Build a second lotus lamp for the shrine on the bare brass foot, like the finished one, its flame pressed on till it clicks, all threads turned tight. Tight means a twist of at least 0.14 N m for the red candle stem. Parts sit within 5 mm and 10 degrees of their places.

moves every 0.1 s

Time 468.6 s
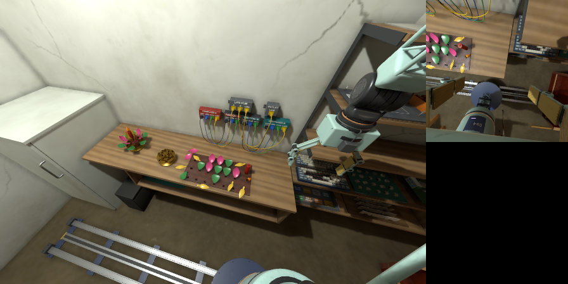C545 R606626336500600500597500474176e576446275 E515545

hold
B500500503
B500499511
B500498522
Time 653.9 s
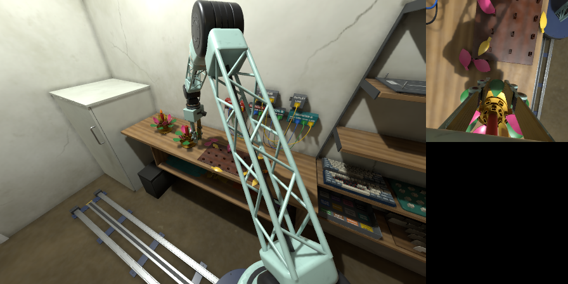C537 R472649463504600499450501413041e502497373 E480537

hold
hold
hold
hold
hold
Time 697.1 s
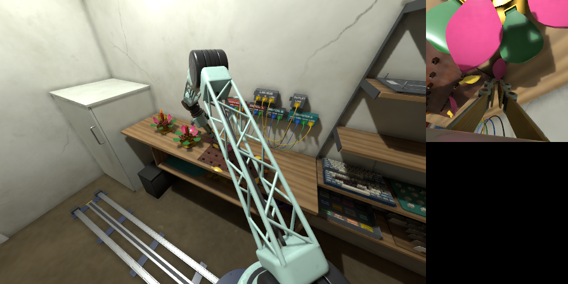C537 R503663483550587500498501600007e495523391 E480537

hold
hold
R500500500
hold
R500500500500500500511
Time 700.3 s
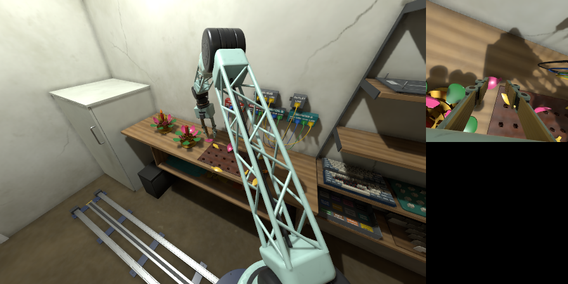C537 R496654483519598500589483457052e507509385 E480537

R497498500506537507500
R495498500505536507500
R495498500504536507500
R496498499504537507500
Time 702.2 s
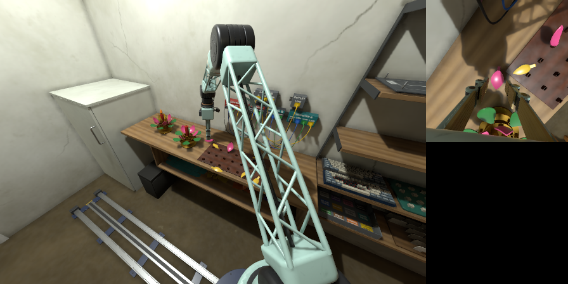C537 R491655483500600500503500400052e514507386 E480537

R500511499500499500500
R500515500
R499515500
R500513500
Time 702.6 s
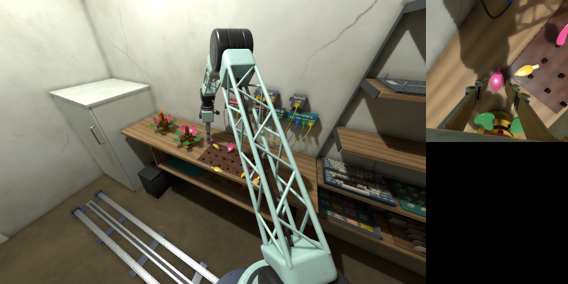C537 R491661482500600500504500400052e514510387 E480537

R500509500
R500507500
R500504500
hold
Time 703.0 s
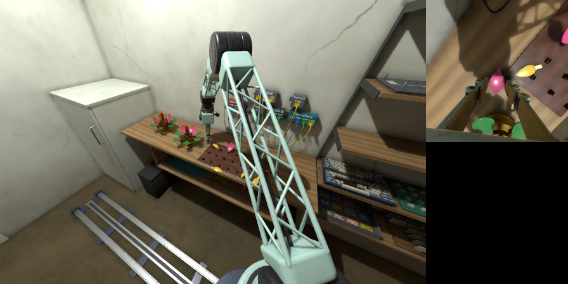C537 R491664482500600500504500400052e513511388 E480537

R500501500
R500501500500500500481
hold
hold
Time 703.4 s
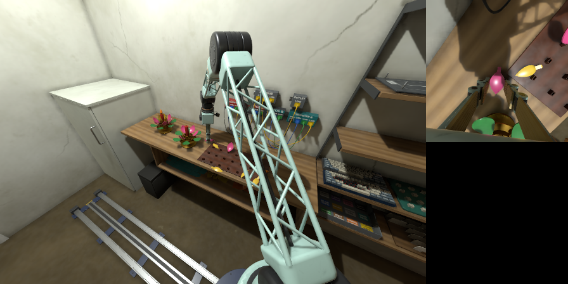C537 R491664482500600500504500400043e513511388 E480537

hold
hold
hold
hold
hold
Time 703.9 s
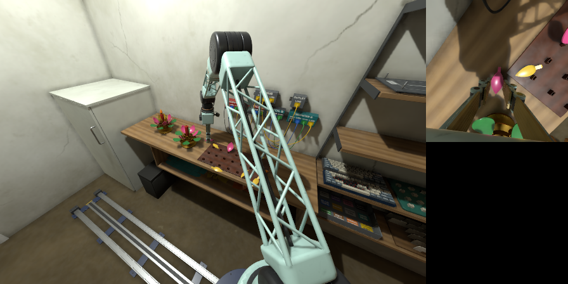C537 R491664482500600500504500400036e513511388 E480537

R500495500
R500488499500498500500
R502482494501492499500
R504481489503485498500
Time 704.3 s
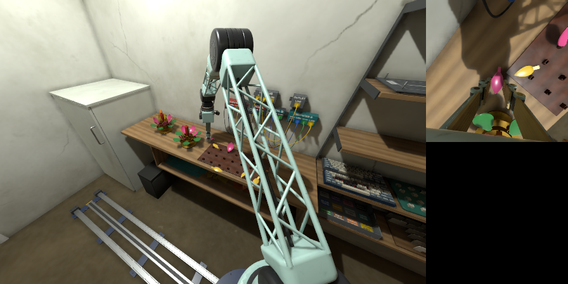C537 R491661482500600500506500400036e514509386 E480537

R505483485504476496500
R505485483505469495500
R505491483505465493500
R506493484505464492500
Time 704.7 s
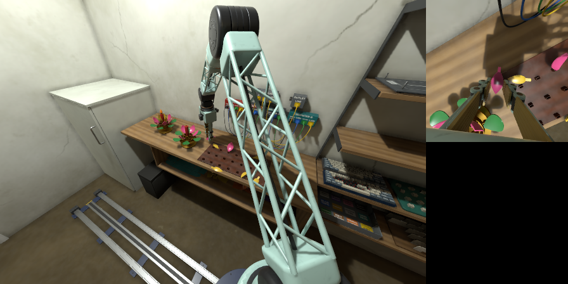C537 R494654475504599509548506413036e513497377 E480537

R505494486504464491500
R505495487503465490500
R505495487503465489500
R505496487503465488500
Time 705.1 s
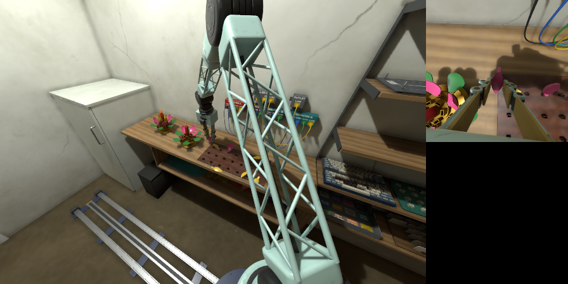C537 R496652469510598519586501448036e512490369 E480537

R505496487503465487500
R505496487502466486500
R505496487501466485500
R506496488501466484500
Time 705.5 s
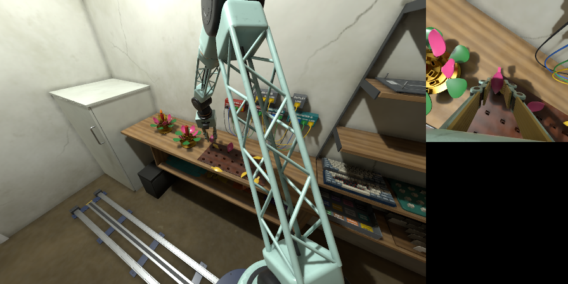C537 R498651464516594530599485496036e510484363 E480537

R506496489500467484500
R505497489500468483500
R505496489499468482500
R505496489499468481500
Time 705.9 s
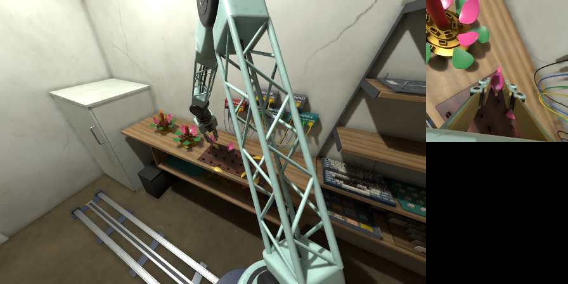C537 R500649460521590539583463541036e508480358 E480537

R505496490499468480500
R504496490499469479500
R504495490498469478500
R505496490497470478500
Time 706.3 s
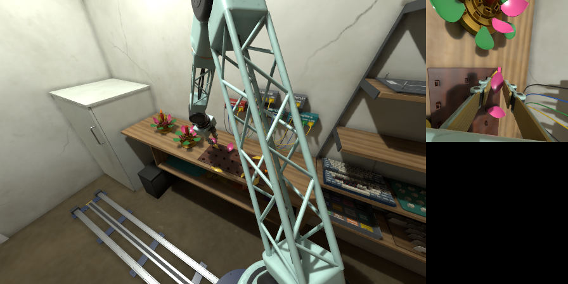C537 R502647455526584548542445572036e505478354 E480537

R504496490497471478500
R504496489497472477500
R504496489496472475500
R504496490496473474500
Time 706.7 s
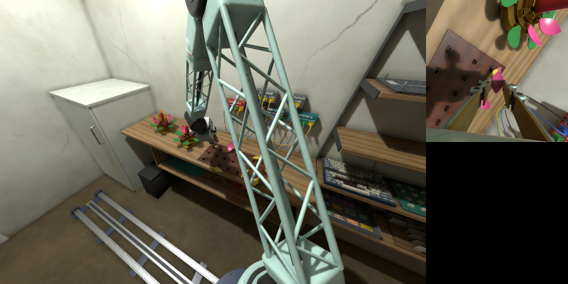C537 R503646451530578555497443582036e502477351 E480537

R503497490495474474500
R503497489495474474500
R504497488494475473500
R504497487494476473500
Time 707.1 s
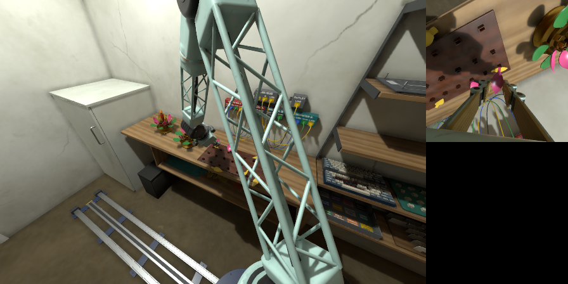C537 R505644446534569563442463572036e498478350 E480537

R505498485494478473500
R506500484495480474500
R505504484496484479500
R505509486497490486500
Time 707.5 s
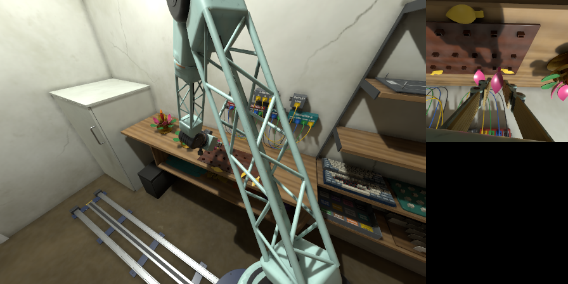C537 R507644440537562569415493552036e493479350 E480537

R504512491498495493500
R502513496499499497500
R500509500
R499505500
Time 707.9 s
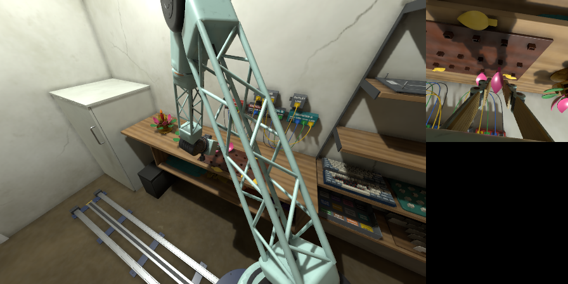C537 R508649437539560570412500548036e490483353 E480537

R500502500
R500501500
hold
hold
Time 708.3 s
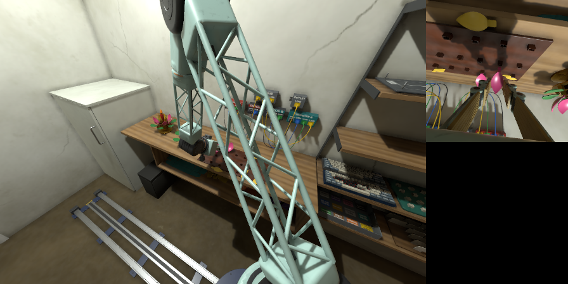C537 R508649437539560570413500549036e490484353 E480537

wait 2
R499501500
R498502500500500499500
R499504500
R500504500
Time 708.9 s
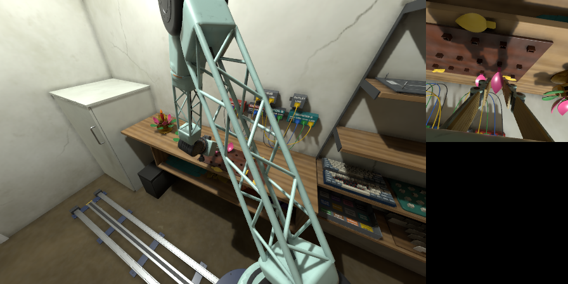C537 R508650437539560570413501549036e489485354 E480537

R500504500
R500504499
R500504500
R500504500
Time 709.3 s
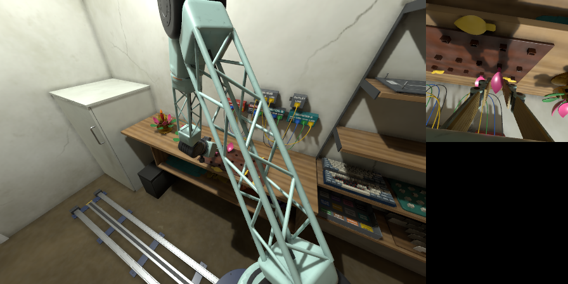C537 R507652437539560570413501549036e488486355 E480537

R500504500
R500505500
R500505500
R500504500
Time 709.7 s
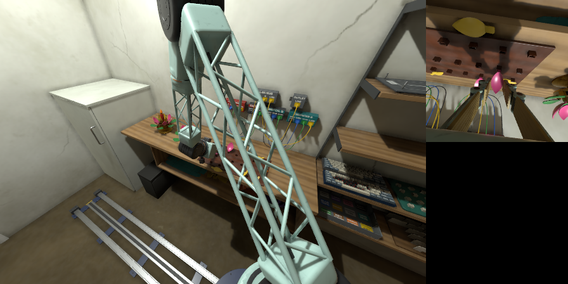C537 R507654437539560570413501549036e487488356 E480537

R500503500
hold
hold
hold
R500500500500501500514
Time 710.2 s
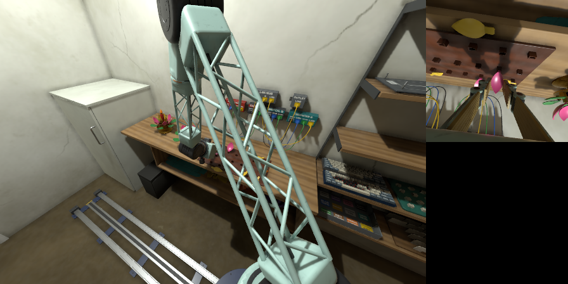C537 R507654437539560570413501549036e487488357 E480537

hold
R500500500500500500500
hold
hold
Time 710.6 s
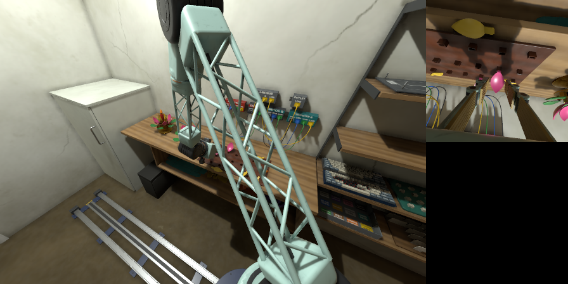C537 R507654437540560570413501549050e487488357 E480537

hold
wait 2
R497496496
R495492491
R496487485500501502500
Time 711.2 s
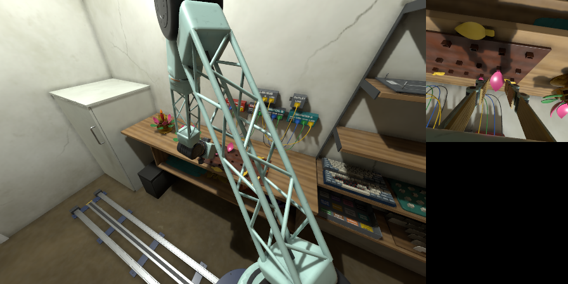C536 R506652435539560570413500549050e486487355 E480537

R502487484501503504500
R512487485502508509500
R520490489503512515500
R526493493504517521500
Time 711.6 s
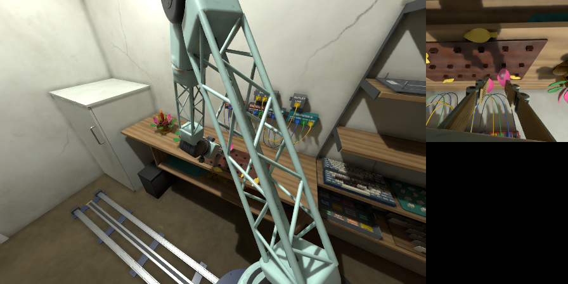C537 R512647429538563567421485559050e491480349 E480537

R527495495505521525500
R524496498506524526500
R522497498506525527486
R520498499505526526500
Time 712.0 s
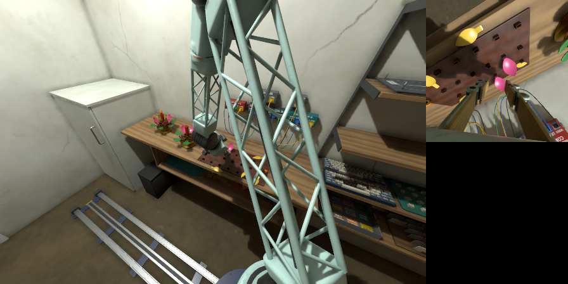C537 R520646428535570562451457576050e504473346 E480537

R520498500504526525500
R519498501504527525500
R519498500504528524500
R519498500504528523500
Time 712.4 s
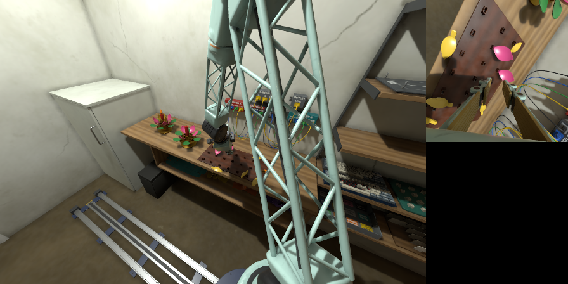C537 R529645428530579553507442581036e515468344 E480537

R518498500503528522500
R519499500503529522500
R518499501503530521500
R518499500502530520500
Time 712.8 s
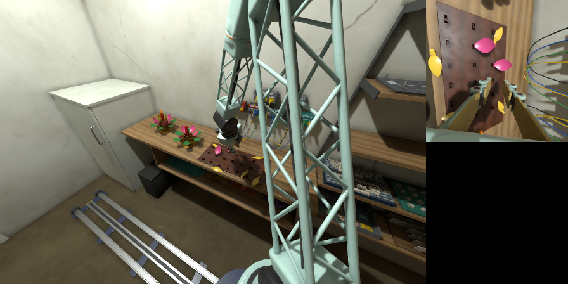C537 R537645428526585545556449565036e525465342 E480537

R518499500501531520500
R518499500501532519500
R518499500501531517500
R516499501501529515500
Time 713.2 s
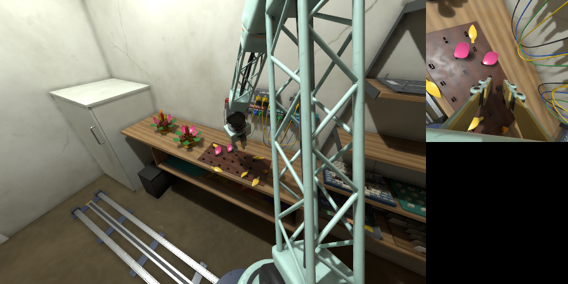C537 R544644428521591537590467530036e533464341 E480537

R515499500500527514500
R514500500500526512500
R514500500500525511500
R513499500499526511500
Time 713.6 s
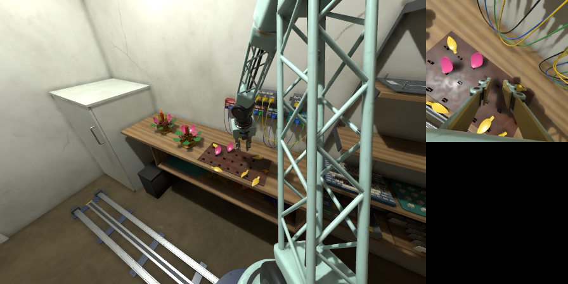C537 R550644429517594530599484494036e539464341 E480537

R515499500499528511500
R516500500498530511500
R517500500498532511500
R518499500498534512500
